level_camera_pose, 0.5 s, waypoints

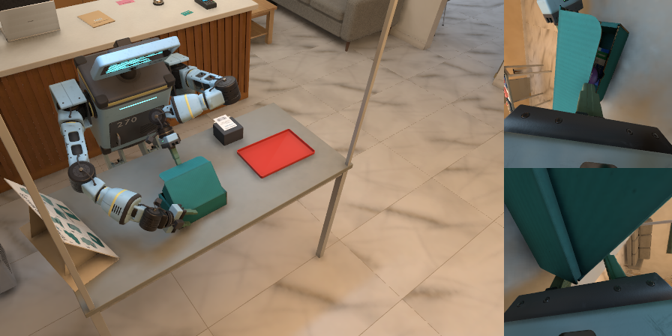R -200 1307 1042, 62 59 52, 47 -81 36, 50. L -267 1177 1238, 39 77 -50, -47 64 61, 0. Base. Camera 2178, 3 70 72, 100 -4 0
R450827510562559552547419536050 L433794559539577450453564561000 B500500500

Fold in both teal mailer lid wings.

R450827511561559553547419537050 L435807557540576449453565560000
